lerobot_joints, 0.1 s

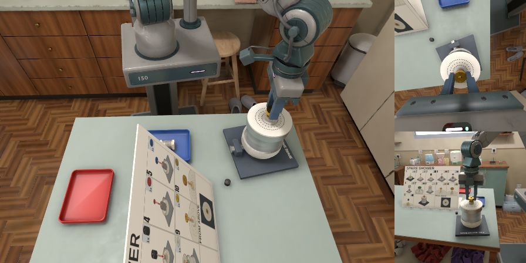R joints -8 29 27 95 -15 60 -38, 523 242 174, 0 0 -100, -98 22 0, 27. Torso joints 526. Base. Camera 892 -24 627, -59 13 -80, 20 98 1
{"j1.pos": -7.8, "j2.pos": 28.9, "j3.pos": 27.1, "j4.pos": 95.0, "j5.pos": -14.8, "j6.pos": 59.6, "j7.pos": -38.0, "grip.pos": 24, "t1.pos": 526.0, "forward.pos": 0.0, "left.pos": 0.0, "turn_left.pos": 0.0}

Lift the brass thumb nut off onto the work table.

{"j1.pos": -3.3, "j2.pos": 30.3, "j3.pos": 34.0, "j4.pos": 94.6, "j5.pos": -19.3, "j6.pos": 60.8, "j7.pos": -65.8, "grip.pos": 0, "t1.pos": 526.1, "forward.pos": 0.0, "left.pos": 0.0, "turn_left.pos": 0.0}
